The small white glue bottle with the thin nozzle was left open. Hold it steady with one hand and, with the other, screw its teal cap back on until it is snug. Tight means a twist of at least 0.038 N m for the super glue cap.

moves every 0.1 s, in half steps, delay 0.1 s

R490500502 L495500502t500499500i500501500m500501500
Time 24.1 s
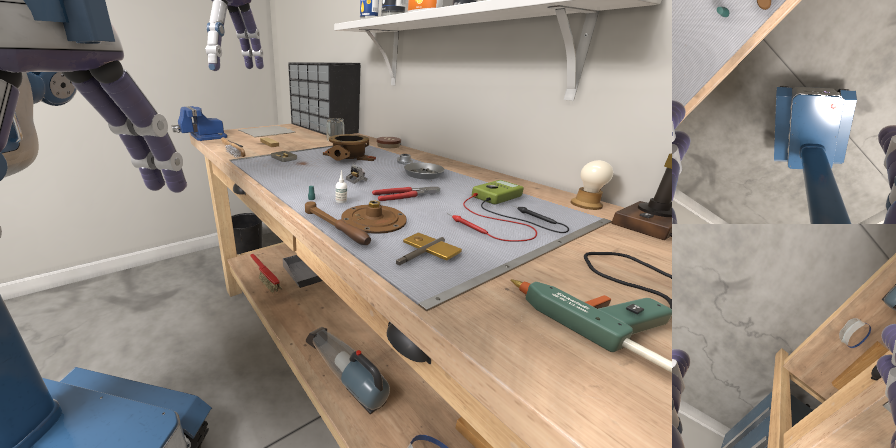C525 R460524306500600500522500597126t500425646i512574647m488574647e376455326 L457501422500600500477500403126t500575645i512426647m488426647e373433442

R495496502 L503504503t500488500i500512500m500512500
L514516508499498497500i500512500m500512500
L533536514500498496500t500489500i500511500m500511500
L549552523500496496500t500493499i500511499m500511499
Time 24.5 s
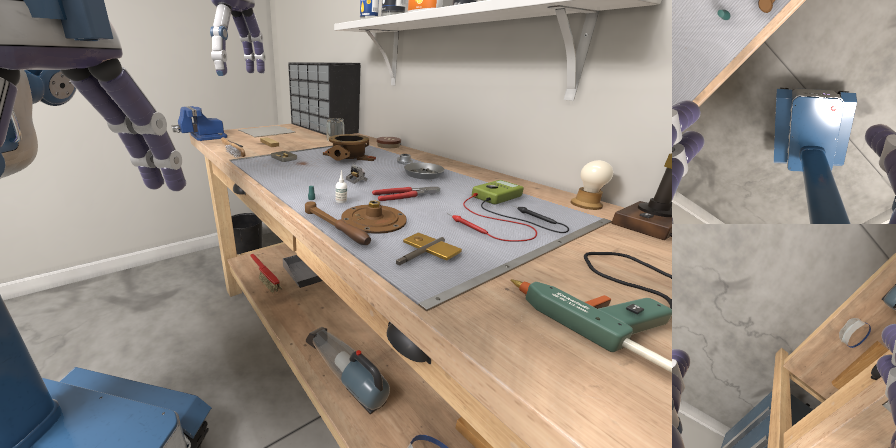C525 R460523306501600500522500597126t500425646i512574647m488574647e376455326 L460503423501600500478500402110t500564646i512437647m488437647e375434442

R490502502 L560562527498496495500t500494500i500511500m500511500
R490502502 L566570530499496493500t500494500i500511500m500511500
L567574531499496491500t500494500i500512500m500512500
L569576531499494491500t500493500i500512500m500512500
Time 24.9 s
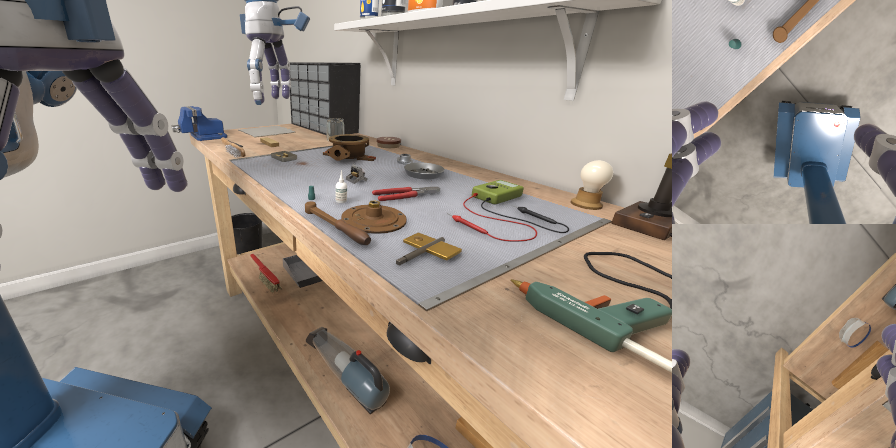C525 R460523306501600500522500597126t500425646i512574647m488574647e376455326 L473516428504600499481500402091t500557646i512449647m488449647e386440445

L569574531499494491500t500492500i500511500m500511500
L569574531499494491500t500491500i500505500m500505500
L566572530501496492500t500491500i500504500m500504500
L564572529499496493500t500491500
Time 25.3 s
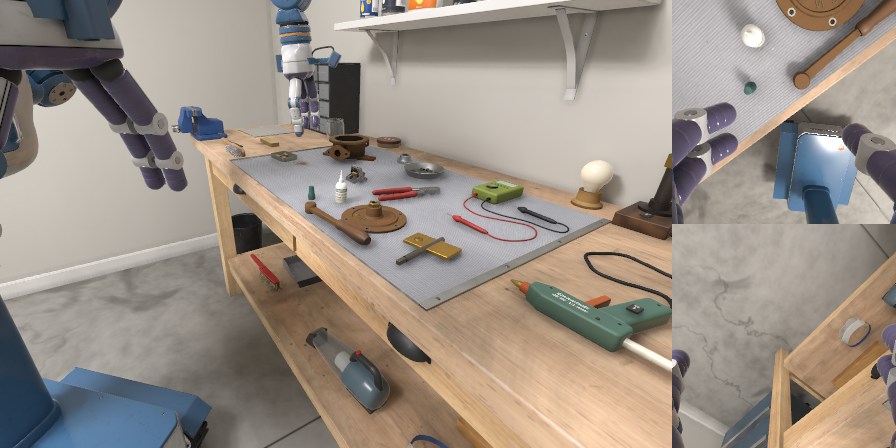C525 R460523306501600500522500597126t500425646i512574647m488574647e376455326 L488532434508600498485500401071t500548646i512460647m488460647e399451448

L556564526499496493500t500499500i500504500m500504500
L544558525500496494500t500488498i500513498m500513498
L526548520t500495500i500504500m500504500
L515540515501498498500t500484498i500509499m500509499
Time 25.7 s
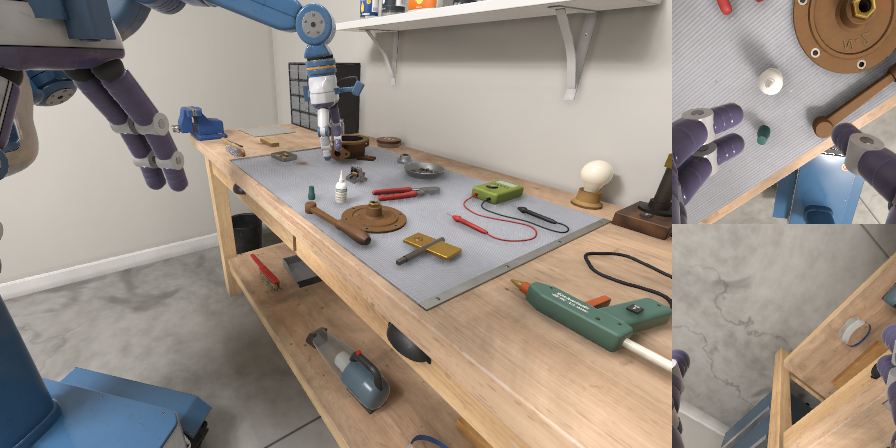C525 R460523306501600500522500597126t500425646i512574647m488574647e376455326 L500545439511599499487500401054t500539645i512468646m488468646e410464449

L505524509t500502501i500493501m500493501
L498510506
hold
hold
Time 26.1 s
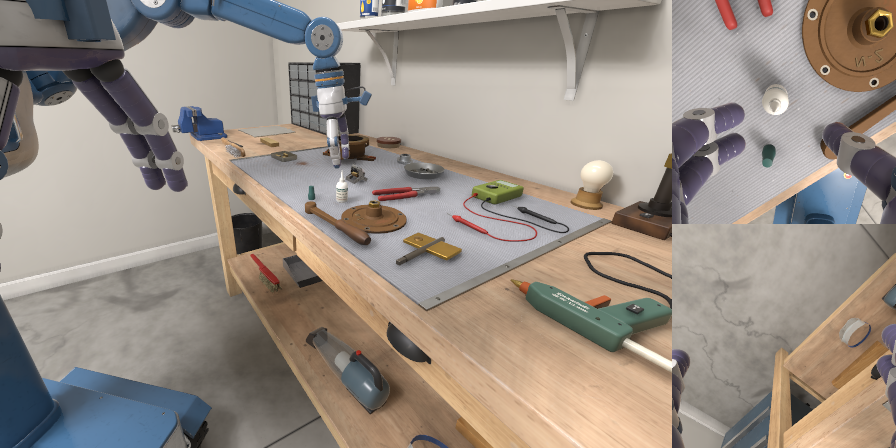C525 R460523306501600500522500597126t500425646i512574647m488574647e376455326 L504549440512599498487500401056t500537646i512464647m488464647e413471449

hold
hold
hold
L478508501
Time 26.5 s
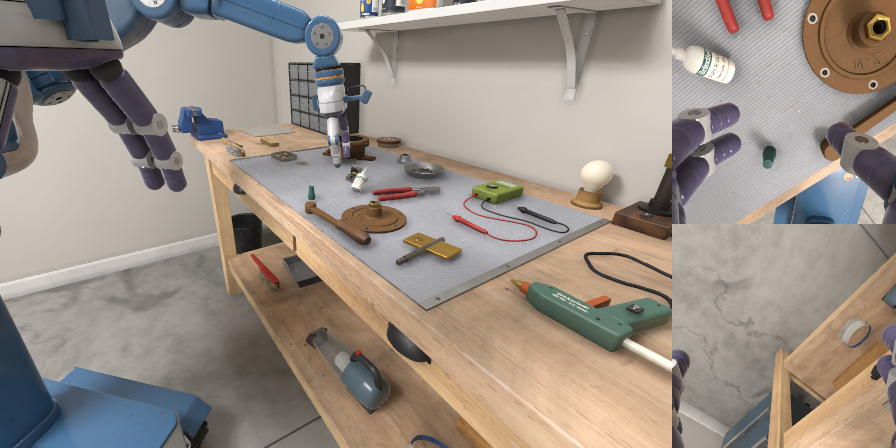C525 R460523306500600500522500597126t500425646i512574647m488574647e376455326 L505548440513599498487500401059t500538646i512462647m488462647e413470449

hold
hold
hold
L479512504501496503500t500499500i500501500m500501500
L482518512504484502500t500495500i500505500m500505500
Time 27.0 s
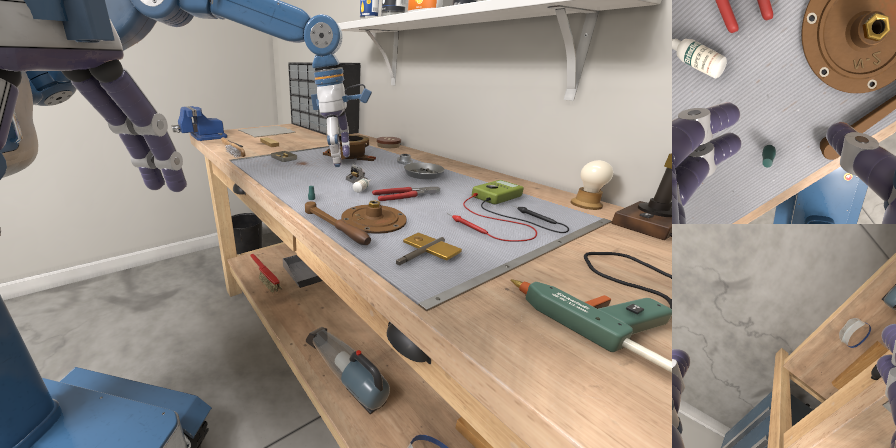C525 R460523306500600500522500597126t500425646i512574647m488574647e376455326 L504548440513599498487500401059t500538646i512462647m488462647e413470449

L488522523510468498500
L496530535516448492500t500495500i500505500m500505500
L502534542519430486500t500496499
L509534545520420478500t500488497i500509498m500509498
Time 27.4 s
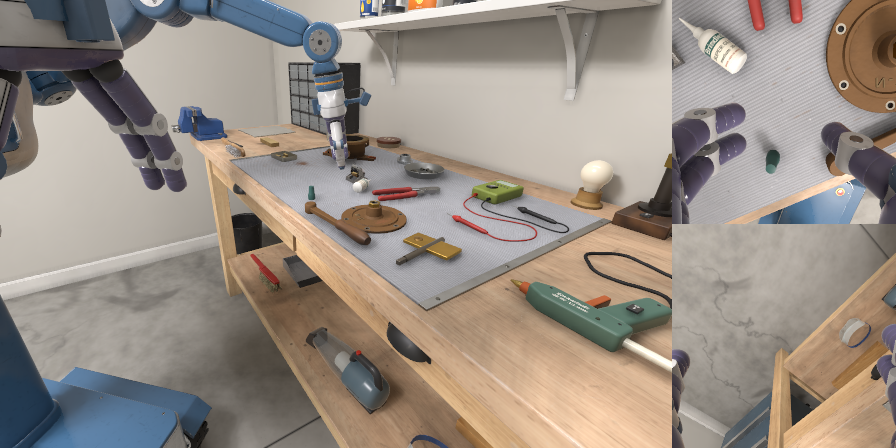C525 R460523306500600500522500597126t500425646i512574647m488574647e376455326 L505551444516598507509506401050t500534646i512467647m488467647e413471448

L513530547519416469500t500499500i500502500m500502500
L512522540516430468500
L508516532511442470500
L503512523507456473500
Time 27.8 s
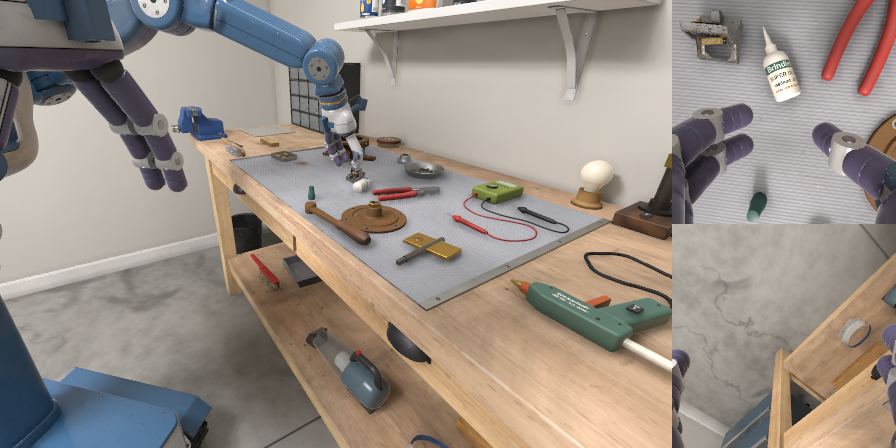C525 R460523306500600500522500597126t500425646i512574647m488574647e376455326 L511556453524592530561509421042t500529645i512471646m488471646e415475446

L497512516505468478500t500501500
L492508510503482488500
hold
hold
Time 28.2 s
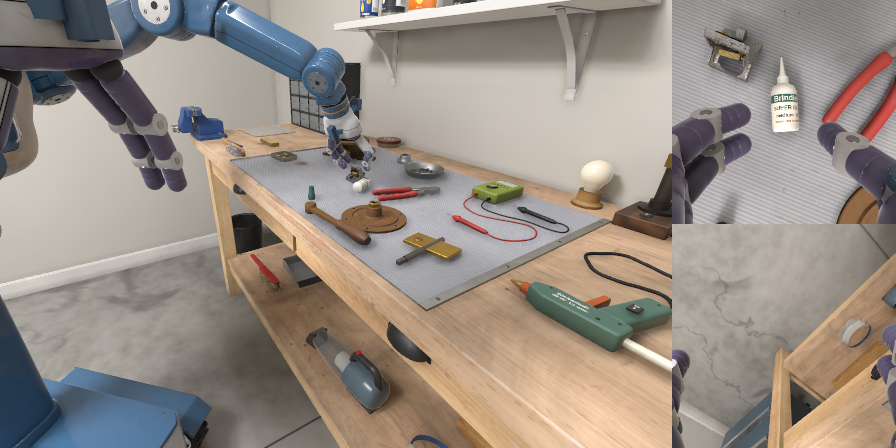C525 R460523306501600500522500597126t500425646i512574647m488574647e376455326 L515557456531587539578500438045t500532646i512470647m488470647e416477444

hold
L481524509t500499500i500501500m500501500
L483542515503500503500t500494499i500505499m500505499
L486558518t500499500i500501500m500501500
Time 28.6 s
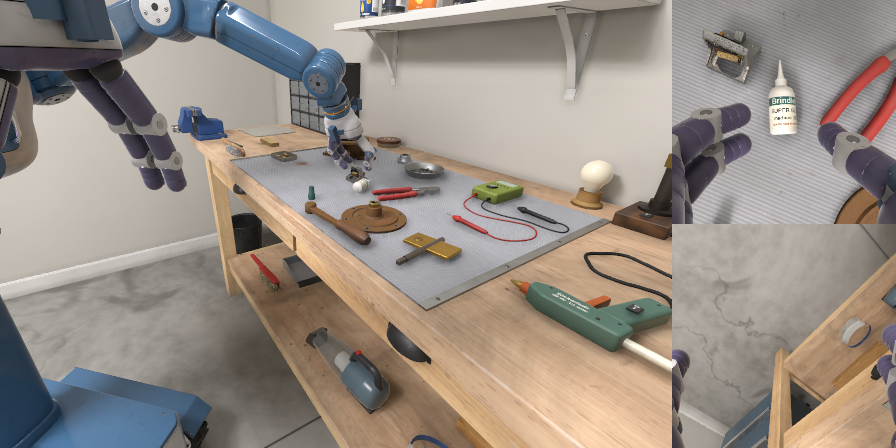C525 R460523306501600500522500597126t500425646i512574647m488574647e376455326 L515558457531587539579500438044t500531646i512470647m488470647e416478444

L489560517502502505500t500492498i500506499m500506499
L483554515t500501500i500500501m500500501
L480544511t500501500
L476536510t500503501i500498500m500498500
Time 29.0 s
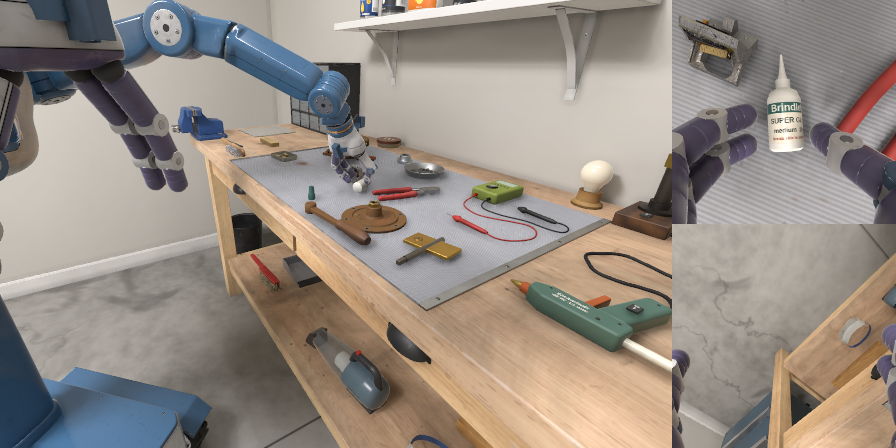C525 R460523306500600500522500597126t500425646i512574647m488574647e376455326 L517568459530587539578501437036t500527645i512473647m488473647e419486445

L473534508
hold
L472518505
hold
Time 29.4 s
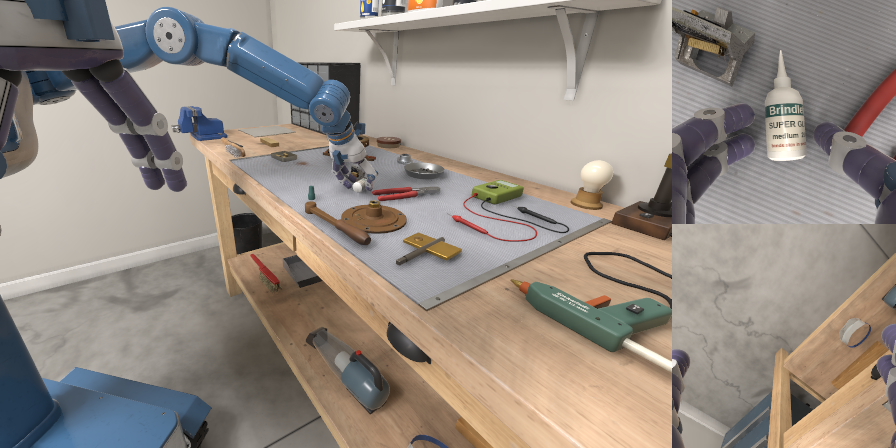C525 R460523306501600500522500597126t500425646i512574647m488574647e376455326 L517571460531587539578501437040t500529645i512472646m488472646e420489445

hold
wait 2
L472514505
hold
hold
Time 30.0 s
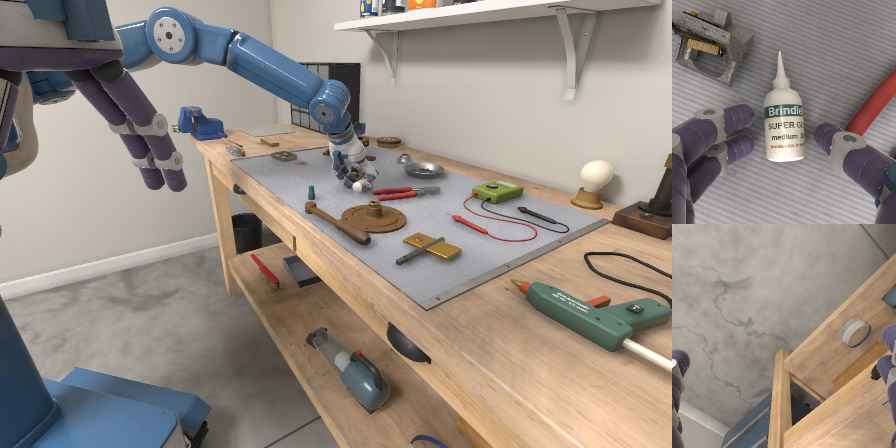C525 R460523306500600500522500597126t500425646i512574647m488574647e376455326 L518571460531587539578500437040t500529645i512472646m488472646e420489445

hold
Lt500495500i500504500m500504500
hold
Lt500495500i500504500m500504500
Lt500495500i500504500m500504500
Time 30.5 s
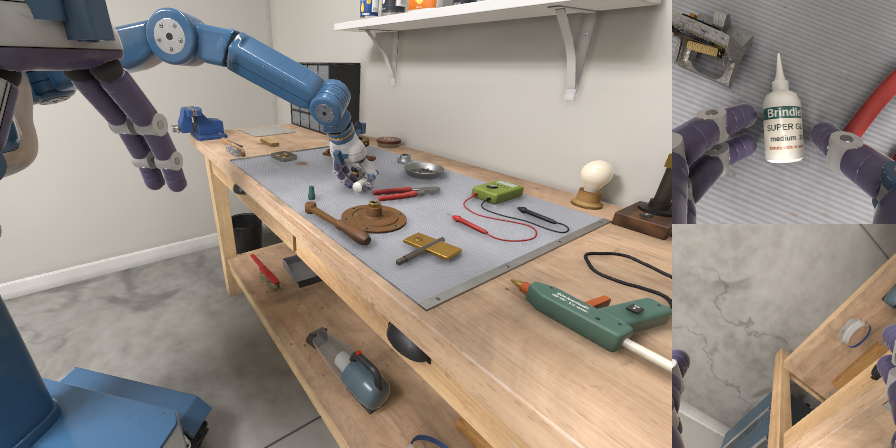C525 R460523306500600500522500597126t500425646i512574647m488574647e376455326 L518571460531587539578500437034t500526645i512474646m488474646e420489445

Lt500495500i500504500m500504500
Lt500495500i500504500m500504500
Lt500495500i500504500m500504500
Lt500495500i500504500m500504500
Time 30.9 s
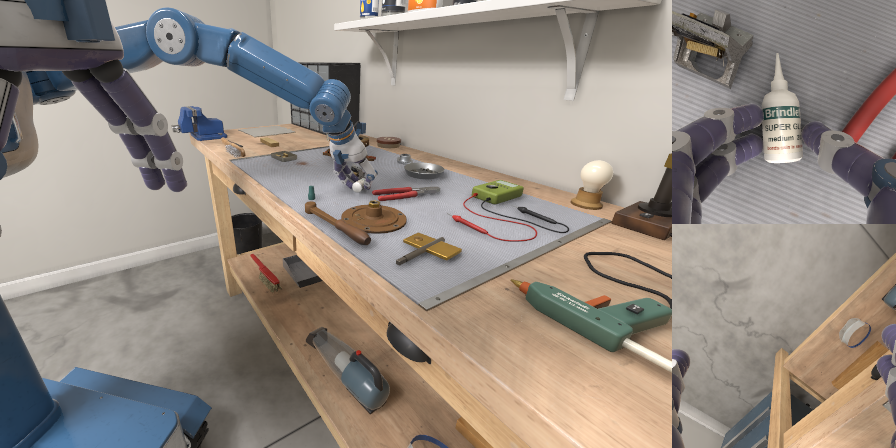C525 R460523306500600500522500597126t500425646i512574647m488574647e376455326 L518571460531587539578500437025t500520645i512479646m488479646e420489445

Lt500498499i500501500m500501500
Lt500493497i500504498m500504498
Lt500489495i500508497m500508497
Lt500487495i500510497m500510497
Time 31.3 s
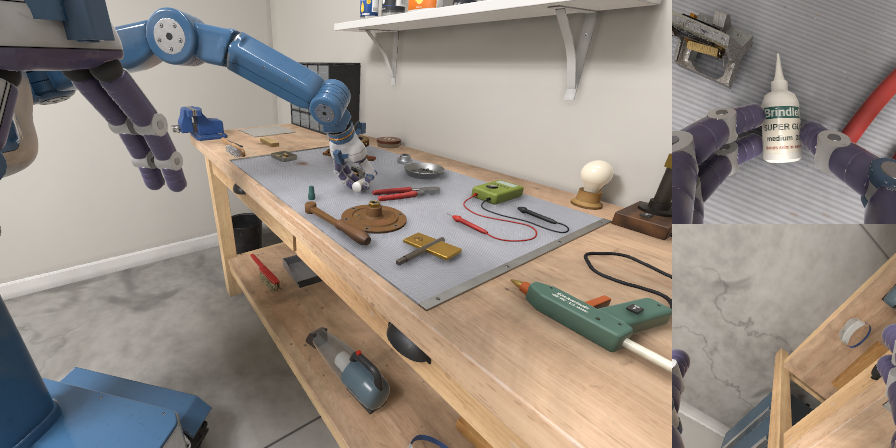C525 R460523306500600500522500597126t500425646i512574647m488574647e376455326 L518571460531587539578500437022t500518645i512480646m488480646e420489445

L468506504m500510497
L469492502
L470472500500502504500
L466454494501508503500
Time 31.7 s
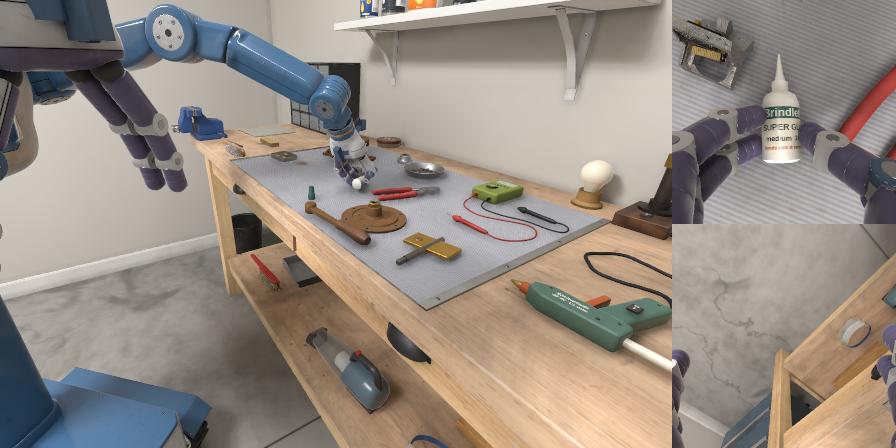C525 R460523306500600500522500597126t500425646i512574647m488574647e376455326 L518568460531587539578500437020t500518645i512481646m488480646e420488445

L463450491501512503500
L465460490501512503500
L472478495501508503500
L478494500
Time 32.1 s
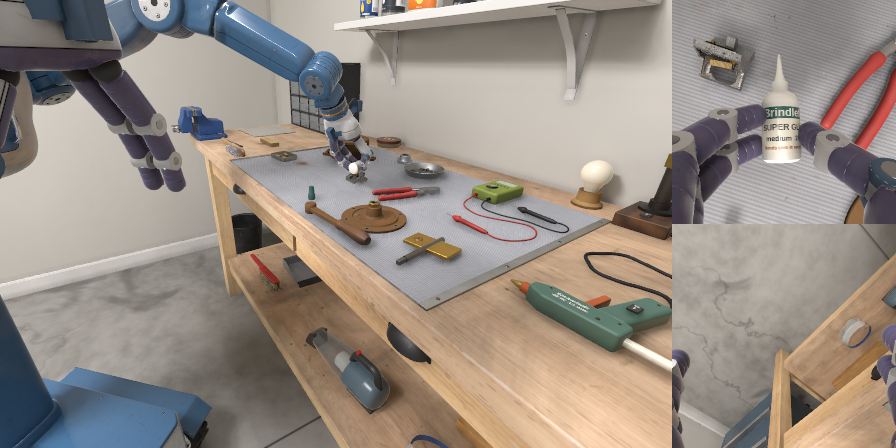C525 R460523306500600500522500597126t500425646i512574647m488574647e376455326 L515557457535586536573499431020t500518645i512481646m488480646e416476446

hold
hold
hold
R495504517505510498500t500511500i500488500m500488500 L491496496497504501500
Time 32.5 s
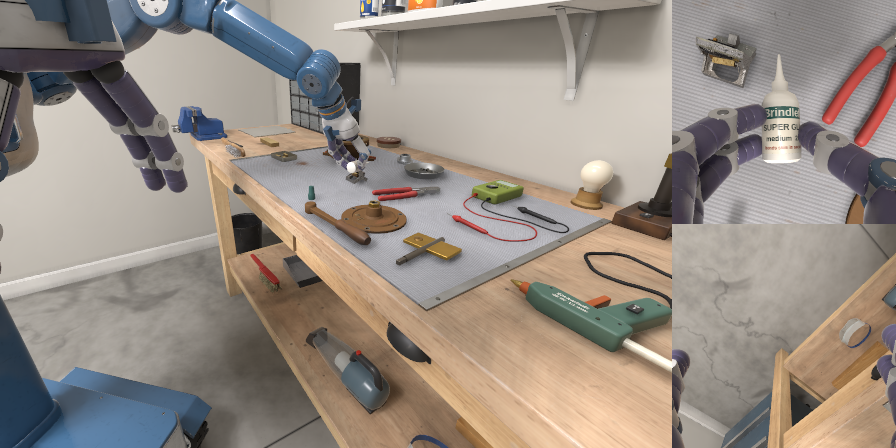C525 R460523306500600500522500597126t500425646i512574647m488574647e376455326 L514557457535587536572500431020t500518645i512481646m488480646e415474446

R501510535512524497500t500512500 L492490488495512502500
R511514557521540496500t500511499i500489499m500489499 L495484481491522501500
R517516572528552495500t500508499i500490499m500490499 L496484474487530499500
R522516587536566496500t500506500i500489500m500489500 L496480464483538499500
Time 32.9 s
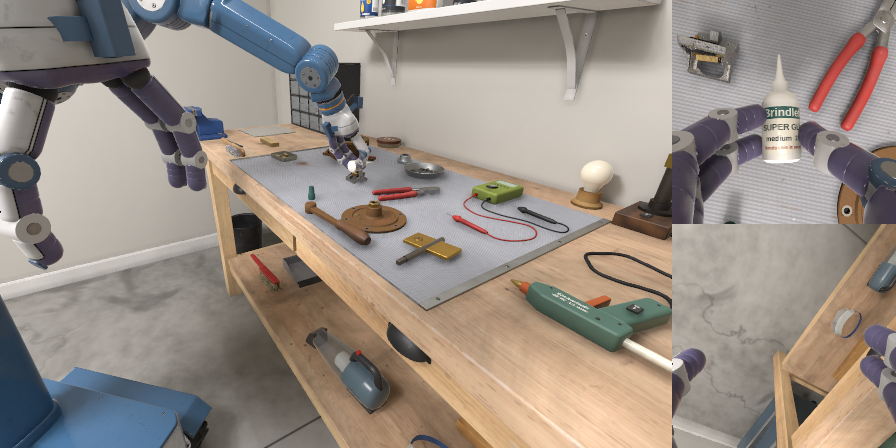C525 R463525314503599510541490590106t500437646i512561647m488561647e377455327 L515555453537588528564497423020t500517645i512481646m488480646e414472446

R524514597541576500500t500506500i500488500m500488500 L498474454482544497500
R524510597543580505500t500506500i500488500m500488500 L497470445483548493500
R525508595546582509500t500507500i500488500m500488500 L496470438484552491500
R526502589549580512500t500508500i500488500m500488500 L494470432487554490500
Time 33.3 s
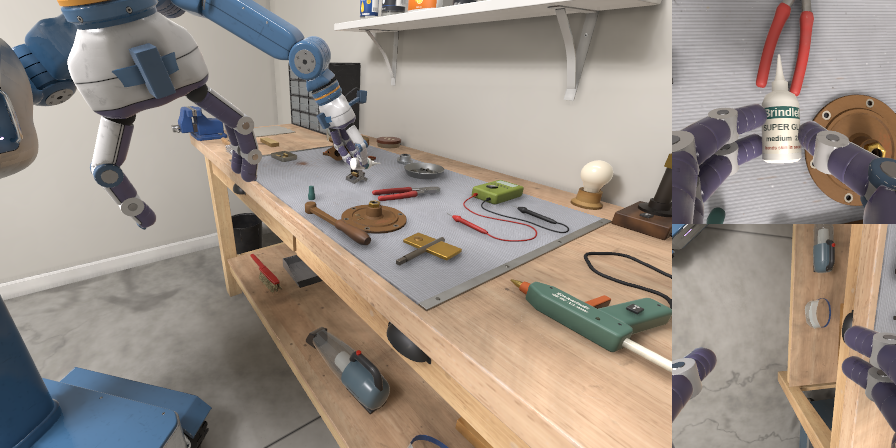C525 R469529334513594532581471551085t500445646i512547647m488547647e378456330 L516551442545589504536486408020t500517645i512481646m488480646e411466449

R526498583549578516500t500509500i500488500m500488500 L493470430488554486500
R527496576552578522500t500509500i500488500m500488500 L491472424490552483500
R525496574552578526500t500509500i500495500m500495500 L489470417491552481500
R525494565553576529500t500509500i500495500m500495500 L486472416493552482500
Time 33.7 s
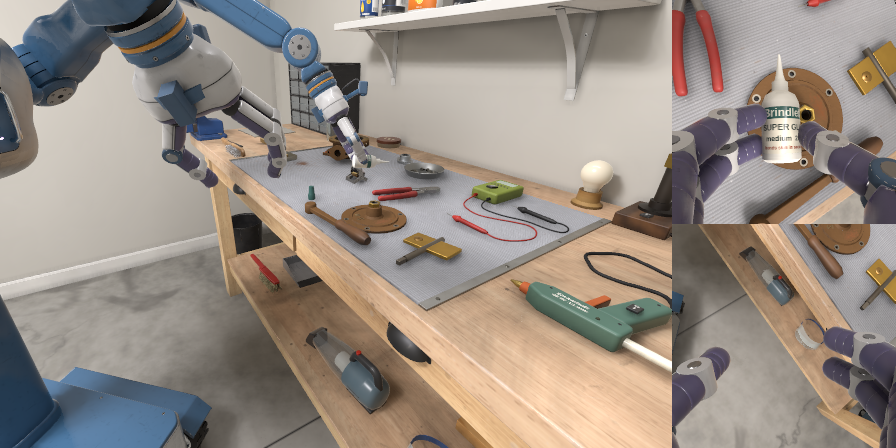C525 R476529351525582551597477490061t500455646i512533647m488533647e379457334 L515545426551584480499478403020t500517645i512481646m488480646e408461449

R526492561554576531500t500511500i500497500m500497500 L484470415495552481500
R526492552555574534500t500504500i500499500m500499500 L479474415495550481500
R526492548556572537500t500508499i500492499m500492499 L477476415493550480500
R524494541557572539500t500505500i500499500m500499500 L473476415490550476500
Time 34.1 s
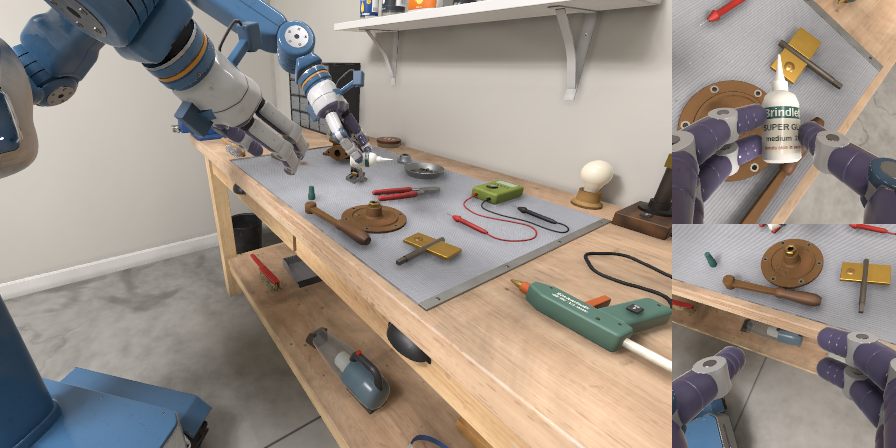C525 R483527362538568562578512439049t500464646i512530647m488530647e380458337 L513540408551576460462478410020t500517645i512481646m488480646e406459446

R524494536557570539500t500503500i500499500m500499500 L470478416489550476500
R523496529559568540500t500512497i500493498m500493498 L472482427489544476500
R520496524559564540500t500501500i500501500m500501500 L473486436488538477500
R517500516552556537500 L476490449487530479500
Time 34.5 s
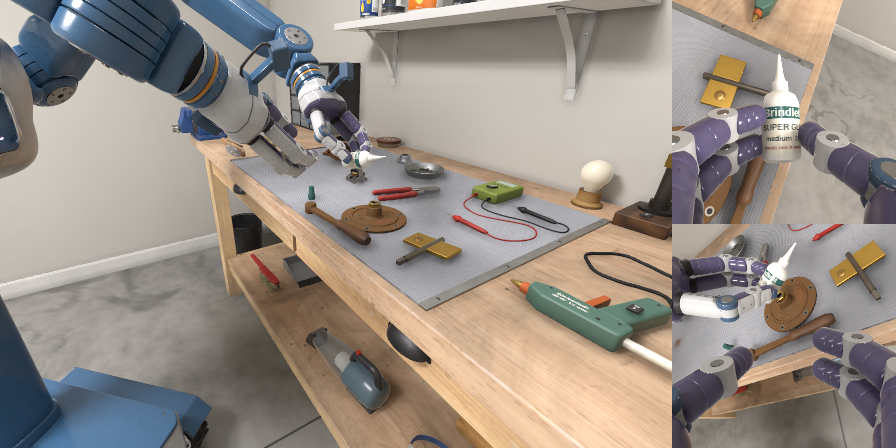C525 R490526369552555565533558425035t500473644i512525646m488525646e381459341 L509536392547565440433482428020t500517645i512481646m488480646e406459442

R513500510542544529500 L478492460490524483500
R506502507532534522500 L482494471491518485500
R501500507523522516500 L485494479492512488500t500490497i500510497m500511497
R496498505512512507500
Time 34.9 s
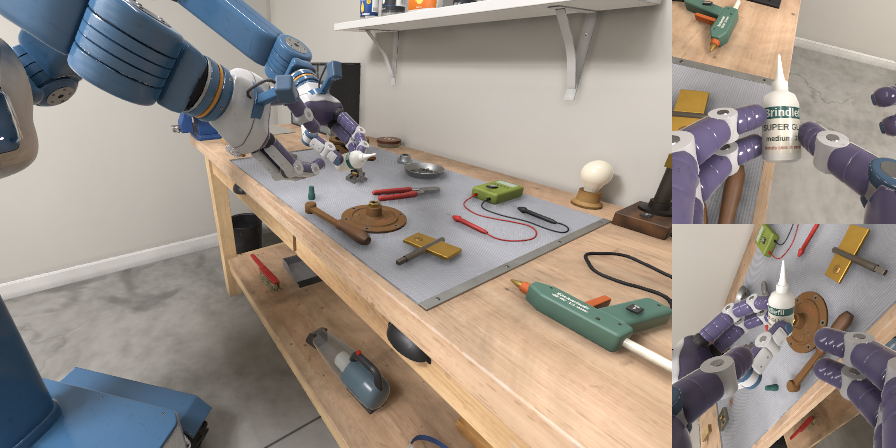C525 R494527370561549563498580440041t500470645i512528646m488528646e381460344 L506535384544556430421486440020t500517645i512481646m488480646e406460440

R494498504
L493498501498502499500
Lt500488495i500508497m500509497
hold
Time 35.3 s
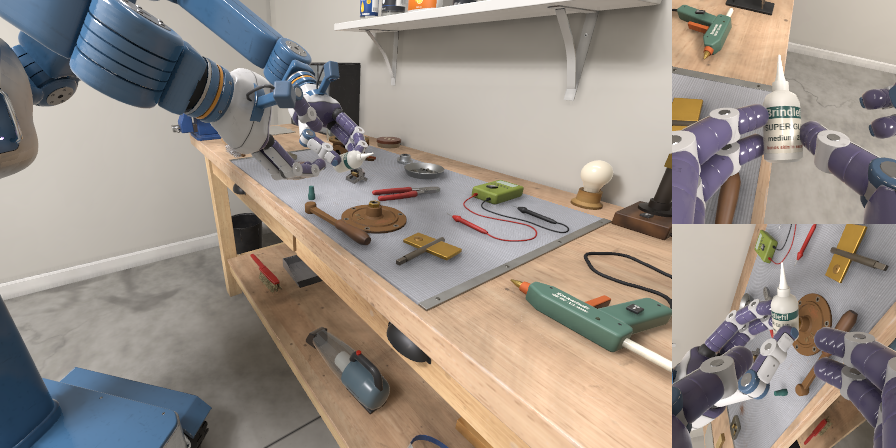C525 R494527370562547562494582443041t500470645i512528646m488528646e381460344 L505534383543554428420487442020t500518645i512482646m488481646e407460440

hold
hold
R490496502
hold
R490496504
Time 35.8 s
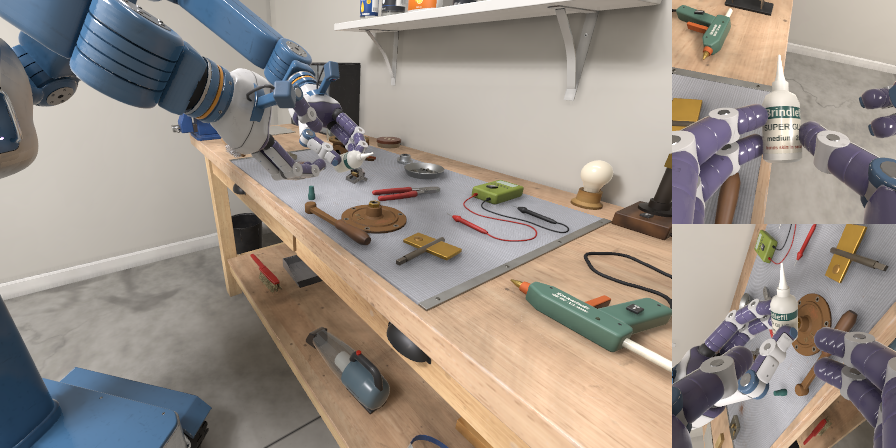C525 R494527370562548562494582443041t500470645i512528646m488528646e381460344 L505534383543554428419487442020t500518645i512481646m488480646e407460440

hold
hold
hold
R505506513 L494498500
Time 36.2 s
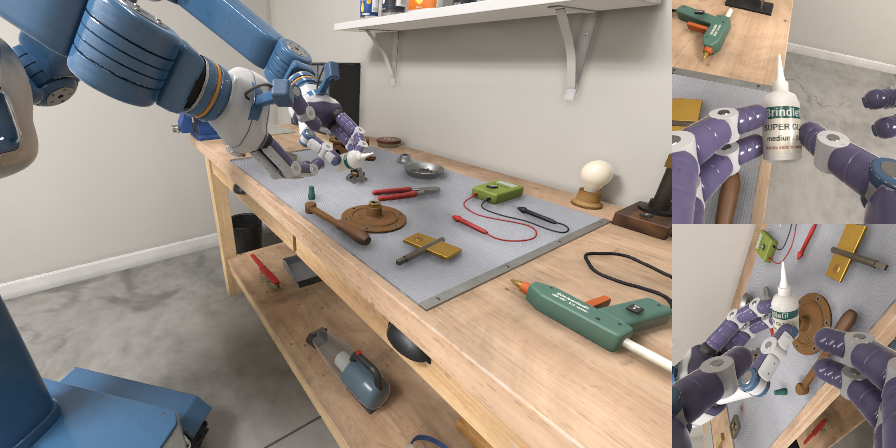C525 R494526370562548562494582443041t500470645i512528646m488528646e381460344 L505534383543554428419487442020t500518645i512481646m488480646e407460440

R519516523501500503500
R530524532
R535526536
R527524535
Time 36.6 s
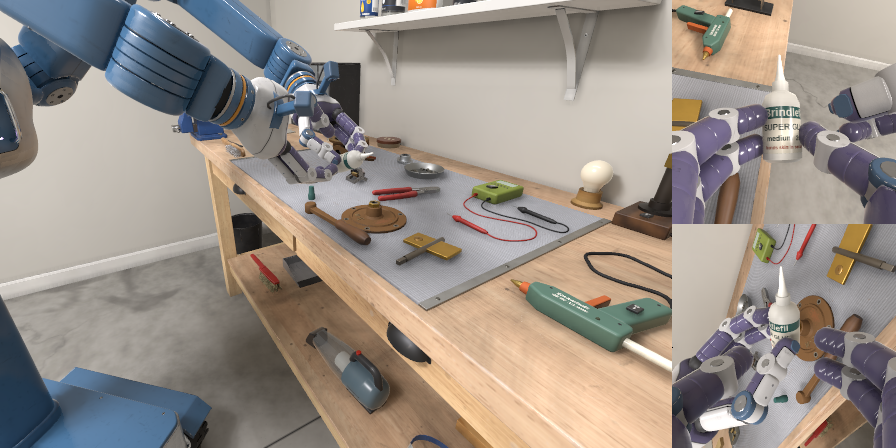C525 R500530374562548562493582443041t500470645i512528646m488528646e385465345 L505534383543554428420487442020t500518645i512481646m488480646e407460440

R515520532
R504516528
R499512523500498500500
R494506515
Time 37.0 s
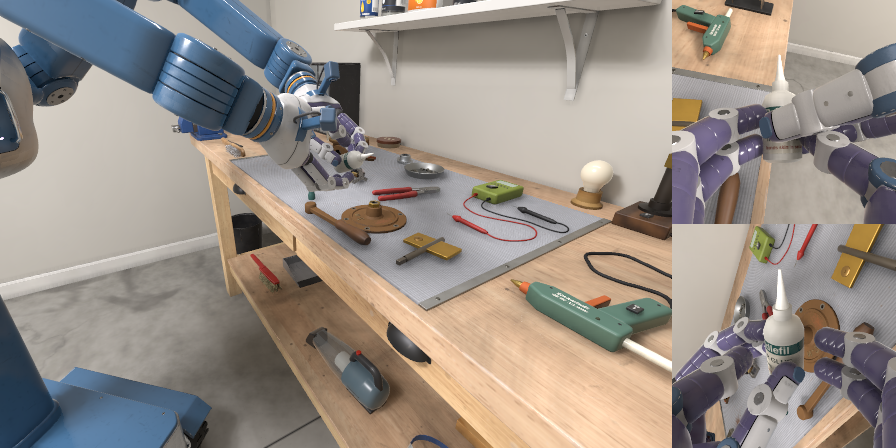C525 R505535380562548562493582443041t500470645i512528646m488528646e389473347 L505534383543554428420487442020t500518645i512481646m488480646e407460440

hold
hold
Rt500505500i500495500m500495500
hold
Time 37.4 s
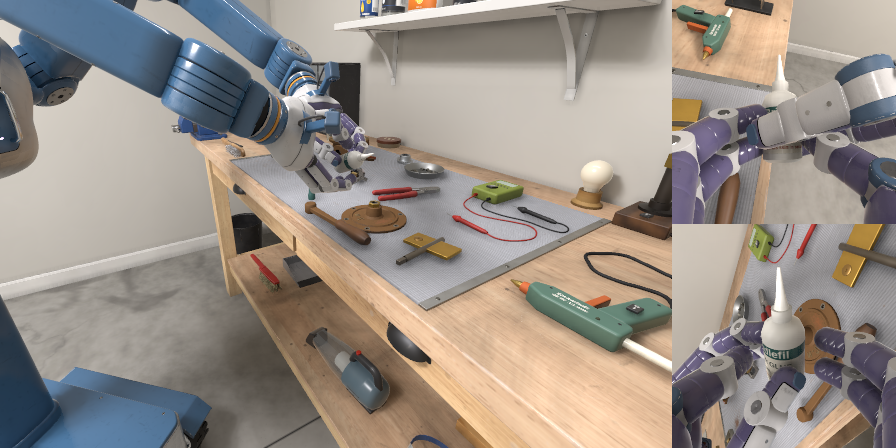C525 R506535381561549562493582443041t500470645i512528646m488528646e390475347 L506534383543554428419487442020t500518645i512481646m488480646e407460440

Rt500505500
Rt500505500i500495500m500495500
Rt500505500i500496500m500495500
Rt500505500i500496500
